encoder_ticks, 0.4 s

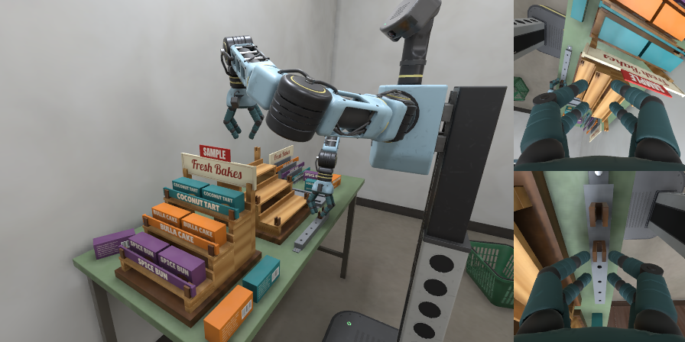R joints 85 31 -129 120 59 -44 -79, 304 -53 37, 0 24 -97, -100 1 0, 24, tips 18 -20 131, 19 20 131, -19 20 131, -19 -20 131. L joints 103 70 -77 106 109 -100 -117, 443 282 407, 9 -23 -97, 93 37 0, 30, tips 19 23 131, 19 -23 131, -19 -23 131, -19 23 131. Torso joints 762. Base. Camera 6 907 532, 51 -80 -31, -85 -53 0
3012,2399,583,3409,2720,1548,1154,24,18,-20,131,19,20,131,-19,20,131,-19,-20,131,3215,2840,1176,3249,3286,905,715,30,19,23,131,19,-23,131,-19,-23,131,-19,23,131,762,0,0,2048

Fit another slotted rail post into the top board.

2994,2391,579,3391,2703,1555,1158,22,18,-17,131,19,17,131,-19,17,131,-19,-17,131,3215,2840,1176,3249,3286,905,715,30,19,23,131,19,-24,131,-19,-23,131,-19,23,131,762,0,0,2048
